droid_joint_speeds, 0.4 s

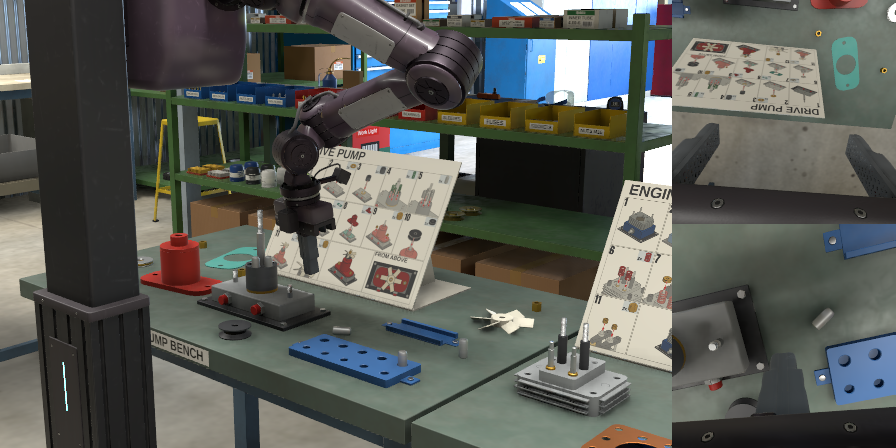R joints 46 50 -101 124 -60 -56 -20, 236 -152 118, 14 -2 -99, -14 -99 0, 0. L joints 140 14 -124 87 -76 49 154, 504 91 550, 0 0 -100, 0 100 0, 110. Torso joints 920. Base. Camera -908 -1270 574, 71 66 -23, 68 -74 -1

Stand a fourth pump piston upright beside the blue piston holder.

[0.00, 0.03, 0.07, -0.05, -0.06, 0.17, 0.08, 0.72, 0.00, 0.00, 0.00, 0.00, 0.00, 0.00, 0.00, 0.00, 0.000, 0.000, 0.000, 0.000]
